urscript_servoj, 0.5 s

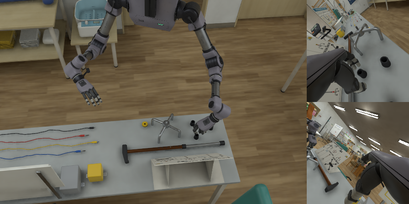R joints 18 20 104 73 -68 -44, 579 -191 318, 33 47 -82, 47 67 58, 96, tips 15 -12 123, 26 105 124, 5 106 125, -16 106 122, -40 102 103. L joints 10 35 75 68 -73 -72, 454 440 74, 0 1 -100, -55 84 1, 51, tips 15 -14 125, 23 -80 125, 5 -79 125, -11 -40 66, -27 -38 59. Torso joints 538. Base. Camera 1419 378 1669, -56 -15 -82, -28 96 1
servoj([0.3213, 0.3470, 1.8090, 1.2826, -1.1936, -0.7752]) # right
rq_move(0) # right
set_thumb([0.015, -0.012, 0.123]) # right
set_index([0.026, 0.105, 0.124]) # right
set_middle([0.005, 0.106, 0.125]) # right
set_ring([-0.016, 0.106, 0.122]) # right
set_little([-0.040, 0.102, 0.103]) # right
servoj([0.1679, 0.6059, 1.3014, 1.1950, -1.2678, -1.2553]) # left
rq_move(121) # left
set_thumb([0.015, -0.014, 0.125]) # left
set_index([0.023, -0.080, 0.125]) # left
set_middle([0.005, -0.079, 0.125]) # left
set_ring([-0.011, -0.040, 0.066]) # left
set_little([-0.027, -0.038, 0.059]) # left
set_torso([0.538])
set_base([0.000, 0.000, 0.0000])

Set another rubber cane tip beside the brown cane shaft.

servoj([0.3231, 0.3474, 1.8076, 1.2816, -1.1938, -0.7758]) # right
servoj([-0.1091, 0.8245, 1.4081, 1.4515, -1.0154, -1.1665]) # left
rq_move(120) # left
set_index([0.023, -0.080, 0.126]) # left
set_middle([0.005, -0.080, 0.125]) # left
set_ring([-0.012, -0.040, 0.066]) # left
